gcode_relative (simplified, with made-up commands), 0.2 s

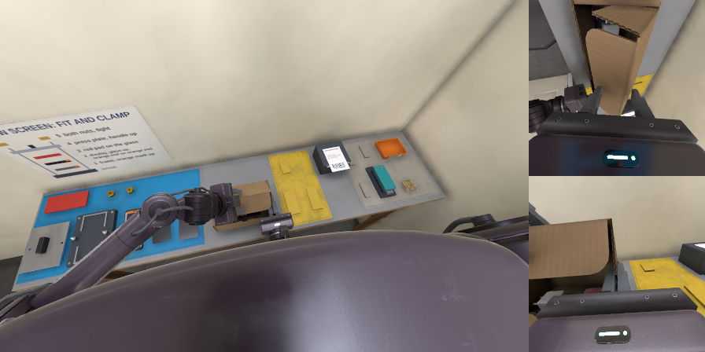R 395 -90 94, 100 1 -1, 1 -100 0, 2. L 378 17 164, 33 -43 -84, 93 0 36, 53. Base. Head -11 61. Camera 116 -12 795, 47 -10 -88, -20 -98 0

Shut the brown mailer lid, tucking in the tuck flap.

T1 G91 G1 X0.0 Y0.0 Z0.0 A0.0 B0.0 C0.0 S0.3
T2 G91 G1 X11.3 Y0.5 Z-11.9 A0.3 B3.3 C0.0 S53.2
